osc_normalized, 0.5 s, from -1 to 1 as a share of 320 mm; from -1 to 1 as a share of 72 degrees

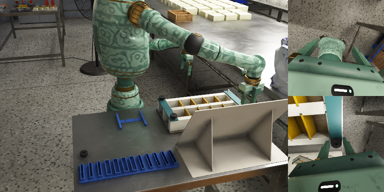R 485 -581 889, 0 0 -100, 99 15 0, 42. L 411 13 836, 0 0 -100, 0 -100 0, 110. Base. Camera -272 -1558 1545, 22 85 -47, 97 -25 1

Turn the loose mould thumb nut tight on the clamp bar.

[0.000, 0.000, -0.001, 0.000, -0.001, -0.130, 0.61, 0.000, 0.000, 0.000, 0.000, 0.000, 0.000, -1.00, 0.000, 0.000, 0.000]
